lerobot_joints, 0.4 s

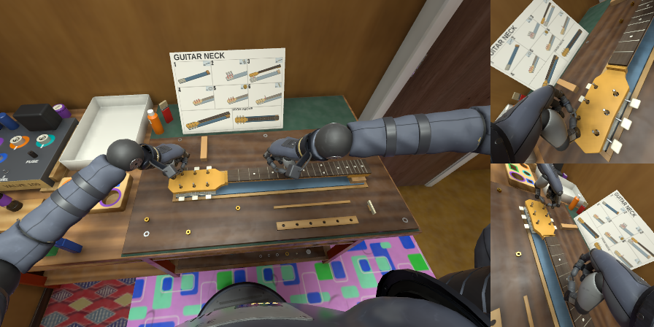R joints 91 59 -115 125 46 -41 51, 454 -161 975, -1 0 -100, 81 59 0, 3, tips 18 34 106, 19 59 108, 6 44 64, -10 42 58, -21 41 52. L joints 36 40 -49 106 43 -63 15, 531 136 925, 0 0 -100, -83 56 0, 3, tips 18 -33 106, 19 -59 108, 7 -44 64, -10 -41 58, -22 -41 52. Torso joints 788. Base. Head -9 54. Camera 122 -11 1491, 58 -9 -81, -16 -99 0
{"right_j1.pos": 90.5, "right_j2.pos": 58.6, "right_j3.pos": -115.3, "right_j4.pos": 125.0, "right_j5.pos": 45.9, "right_j6.pos": -41.4, "right_j7.pos": 50.7, "right_grip.pos": 3, "right_thumb_x.pos": 17.6, "right_thumb_y.pos": 33.5, "right_thumb_z.pos": 106.1, "right_index_x.pos": 18.8, "right_index_y.pos": 58.5, "right_index_z.pos": 108.2, "right_middle_x.pos": 6.4, "right_middle_y.pos": 44.5, "right_middle_z.pos": 64.4, "right_ring_x.pos": -9.6, "right_ring_y.pos": 41.6, "right_ring_z.pos": 57.7, "right_little_x.pos": -21.5, "right_little_y.pos": 40.8, "right_little_z.pos": 52.3, "left_j1.pos": 35.7, "left_j2.pos": 39.9, "left_j3.pos": -49.1, "left_j4.pos": 105.6, "left_j5.pos": 43.3, "left_j6.pos": -63.0, "left_j7.pos": 14.9, "left_grip.pos": 3, "left_thumb_x.pos": 17.7, "left_thumb_y.pos": -33.3, "left_thumb_z.pos": 106.3, "left_index_x.pos": 18.6, "left_index_y.pos": -58.7, "left_index_z.pos": 107.5, "left_middle_x.pos": 6.5, "left_middle_y.pos": -44.3, "left_middle_z.pos": 64.3, "left_ring_x.pos": -10.4, "left_ring_y.pos": -41.4, "left_ring_z.pos": 57.7, "left_little_x.pos": -21.5, "left_little_y.pos": -41.1, "left_little_z.pos": 52.2, "t1.pos": 787.9, "forward.pos": 0.0, "left.pos": 0.0, "turn_left.pos": 0.0, "pan.pos": -9.0, "tilt.pos": 54.0}

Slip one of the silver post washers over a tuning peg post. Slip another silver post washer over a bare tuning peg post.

{"right_j1.pos": 90.5, "right_j2.pos": 58.6, "right_j3.pos": -115.3, "right_j4.pos": 125.1, "right_j5.pos": 45.9, "right_j6.pos": -41.4, "right_j7.pos": 50.7, "right_grip.pos": 0, "right_thumb_x.pos": 17.6, "right_thumb_y.pos": 35.5, "right_thumb_z.pos": 104.7, "right_index_x.pos": 19.5, "right_index_y.pos": 53.9, "right_index_z.pos": 106.0, "right_middle_x.pos": 6.4, "right_middle_y.pos": 44.6, "right_middle_z.pos": 64.4, "right_ring_x.pos": -9.7, "right_ring_y.pos": 41.0, "right_ring_z.pos": 58.2, "right_little_x.pos": -21.2, "right_little_y.pos": 40.9, "right_little_z.pos": 52.3, "left_j1.pos": 34.1, "left_j2.pos": 39.4, "left_j3.pos": -49.7, "left_j4.pos": 104.0, "left_j5.pos": 42.0, "left_j6.pos": -60.6, "left_j7.pos": 14.3, "left_grip.pos": 0, "left_thumb_x.pos": 17.6, "left_thumb_y.pos": -36.8, "left_thumb_z.pos": 104.4, "left_index_x.pos": 18.9, "left_index_y.pos": -55.1, "left_index_z.pos": 106.0, "left_middle_x.pos": 6.6, "left_middle_y.pos": -44.4, "left_middle_z.pos": 64.3, "left_ring_x.pos": -10.6, "left_ring_y.pos": -41.6, "left_ring_z.pos": 57.4, "left_little_x.pos": -21.2, "left_little_y.pos": -41.0, "left_little_z.pos": 52.1, "t1.pos": 787.9, "forward.pos": 0.0, "left.pos": 0.0, "turn_left.pos": 0.0, "pan.pos": -9.0, "tilt.pos": 54.0}
